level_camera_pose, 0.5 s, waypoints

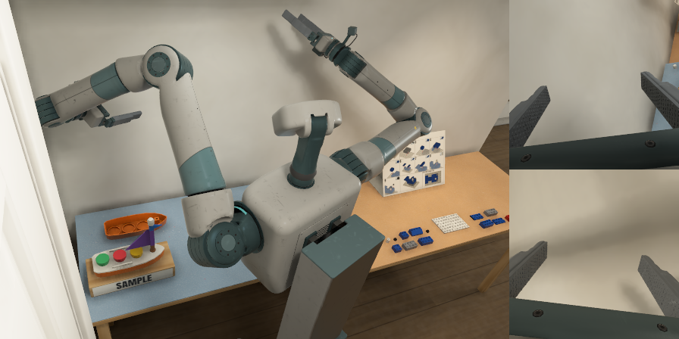R 188 458 1403, -75 -32 58, 49 31 81, 128. L -336 677 1123, 49 28 83, 72 41 -56, 128. Camera 1317, 7 63 77, 99 -11 0
R547614601425468558549531581128 L416669531549528583572541444128

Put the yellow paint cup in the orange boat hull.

R553656589421444525526506596128 L416669531549527583572541444128
